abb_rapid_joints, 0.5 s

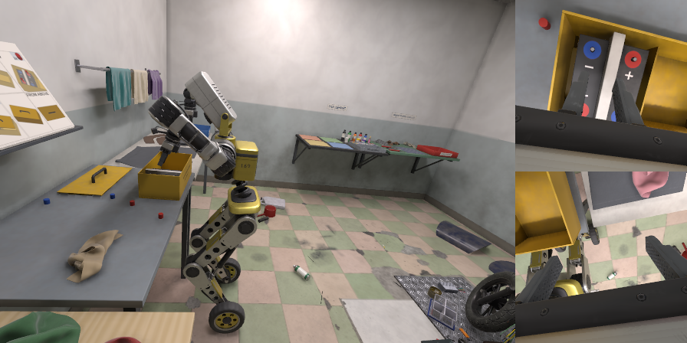R joints 169 76 -126 123 -51 115 -130, 253 -321 1081, 0 0 -100, 0 -100 0, 110. L joints 135 22 -105 128 -77 72 99, 332 37 987, 38 -1 -93, -4 -100 0, 33. Torso joints 317. Base. Camera 70 1156 1400, -17 -92 -35, -98 13 13
T_ROB_R: MoveAbsJ [169.1,75.8,-125.6,123.0,-51.4,115.2,-129.8], vmax, fine, tool0;
T_ROB_R: g_MoveTo 110.0;
T_ROB_L: MoveAbsJ [135.2,21.7,-105.1,127.7,-76.6,71.6,99.1], vmax, fine, tool0;
T_ROB_L: g_MoveTo 32.5;
Set_torso [317.4];
Set_base [0.0,0.0,0.0];

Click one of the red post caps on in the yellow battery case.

T_ROB_L: MoveAbsJ [128.5,36.3,-108.7,116.5,-69.1,79.4,72.2], vmax, fine, tool0;
T_ROB_L: g_MoveTo 35.5;
